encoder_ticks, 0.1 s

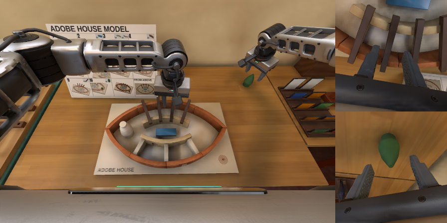R joints 83 38 -108 53 -102 64 -98, 596 -410 76, 18 -30 -94, 86 51 0, 62. L joints 77 12 -94 91 -103 84 -105, 404 -14 99, 0 0 -100, 9 100 0, 39. Torso joints 458. Base. Head 0 58. Camera 109 0 516, 53 0 -85, 0 -100 0
2989,2484,818,2648,886,2775,931,62,2926,2184,977,3087,878,3001,855,39,458,0,0,2048,2048,2707

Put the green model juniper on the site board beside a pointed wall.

2935,2450,820,2585,886,2729,921,62,2968,2262,1010,3191,918,3045,915,50,458,0,0,2048,2048,2707
